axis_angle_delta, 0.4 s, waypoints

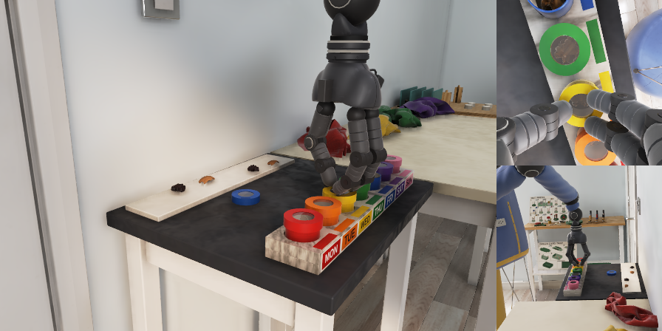R 557 81 78, 0 0 -100, -100 -5 0, 13, tips 0 -19 176, 15 17 177, -15 17 178. Camera 122 525 274, 81 -51 -28, -53 -85 1

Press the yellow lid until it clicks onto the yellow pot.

position: 0.0 0.1 -1.1; rotation: -0.18 -0.29 -0.94 0.6; gripper: 0.3; thumb: 0.0 0.6 -0.2; index: 0.0 -0.5 -0.1; middle: 0.0 -0.5 -0.1
